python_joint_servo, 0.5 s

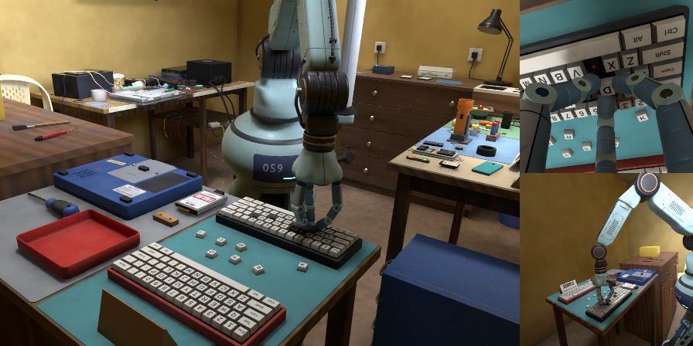R joints -3 35 103 -1 35 -3, 484 29 873, 0 0 -100, 99 11 0, 13, tips 0 -15 146, 13 8 147, -13 7 147. Torso joints 286. Base. Camera 1238 -121 1257, -93 5 -35, 5 100 3
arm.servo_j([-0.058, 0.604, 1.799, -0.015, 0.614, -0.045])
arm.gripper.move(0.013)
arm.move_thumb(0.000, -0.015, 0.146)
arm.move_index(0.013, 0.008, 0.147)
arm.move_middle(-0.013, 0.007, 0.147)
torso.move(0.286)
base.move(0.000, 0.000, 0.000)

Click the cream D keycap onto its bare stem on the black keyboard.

arm.servo_j([-0.057, 0.616, 1.796, -0.015, 0.604, -0.040])
arm.gripper.move(0.019)
arm.move_thumb(0.000, -0.019, 0.146)
arm.move_index(0.016, 0.009, 0.147)
arm.move_middle(-0.016, 0.009, 0.147)
